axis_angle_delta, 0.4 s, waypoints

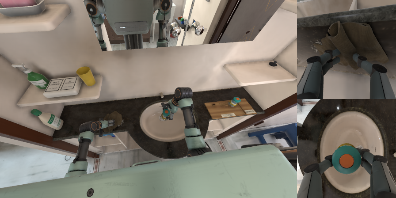R 440 -182 942, 1 26 -97, 100 0 1, 36, tips 0 -28 145, 12 25 146, -12 25 146. L 494 252 820, 49 -21 -84, 20 97 -13, 30, tips 0 24 146, 12 -22 146, -12 -23 147. Base. Camera 122 -10 1604, 57 -8 -82, -14 -99 0

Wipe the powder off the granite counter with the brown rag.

right position: 0.1 0.0 0.0; gripper: 2.1; thumb: 0.0 2.5 -0.8; index: 0.0 -1.8 -0.6; middle: 0.0 -2.0 -0.7
left position: -0.7 -7.0 -0.6; rotation: -0.72 0.70 -0.02 1.4; gripper: 2.9; thumb: 0.0 -0.1 0.0; index: 0.0 -0.1 0.0; middle: 0.0 0.0 -0.1
base: 0.0 0.0 0.0
